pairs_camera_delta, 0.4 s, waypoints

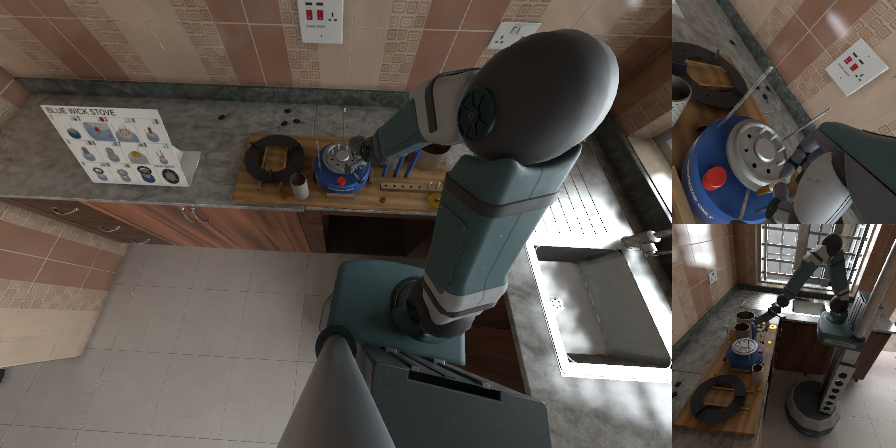R 71 -211 765, 5 32 95, -31 -90 32, 0, tips 17 35 106, 19 54 107, 7 43 69. Base. Head 12 67. Camera 831, 0 -39 -92

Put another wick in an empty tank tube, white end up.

position x=-78 y=-62 z=+54 rotation rx=+0.1 ry=-2.1 rz=-5.0 thumb thumb_x=+0 thumb_y=+2 thumb_z=-1 index index_x=+0 index_y=-1 index_z=-1 middle middle_x=+0 middle_y=+0 middle_z=+0 | base forward=+0 left=+0 turn_left=+0.0
